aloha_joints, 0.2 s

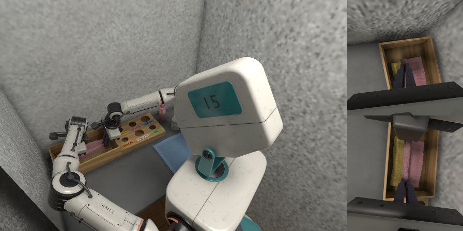R joints 110 3 -116 63 -73 60 -13, 623 24 869, 33 14 -93, 90 -35 27, 7. L joints 107 16 -114 61 94 -72 -65, 669 170 869, 34 14 -93, 90 -35 27, 4. Torso joints 241. Base. Camera -36 363 1666, 44 -61 -66, -79 -61 4
[1.866, 0.285, -1.993, 1.073, 1.639, -1.265, -1.134, 0.03, 1.914, 0.048, -2.022, 1.106, -1.271, 1.050, -0.229, 0.05, 0.241, 0.000, 0.000, 0.000]

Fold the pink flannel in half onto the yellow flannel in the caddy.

[1.852, 0.278, -1.992, 1.059, 1.657, -1.303, -1.147, 0.00, 1.894, 0.050, -2.013, 1.110, -1.254, 1.059, -0.239, 0.04, 0.241, 0.000, 0.000, 0.000]
